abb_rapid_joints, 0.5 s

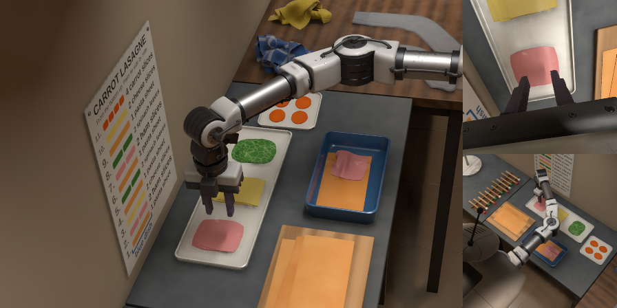R joints 9 88 -89 63 -92 92 -38, 838 241 883, -3 -2 -100, -100 -3 3, 36. Torso joints 642. Base. Camera 404 1284 1980, 27 -72 -64, -96 -28 -9
MoveAbsJ [9.2,87.8,-89.0,62.7,-91.9,91.8,-38.0], vmax, fine, tool0;
g_MoveTo 35.6;
Set_torso [642.2];
Set_base [0.0,0.0,0.0];

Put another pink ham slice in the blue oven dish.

MoveAbsJ [6.5,87.4,-89.4,58.2,-92.5,90.7,-39.8], vmax, fine, tool0;
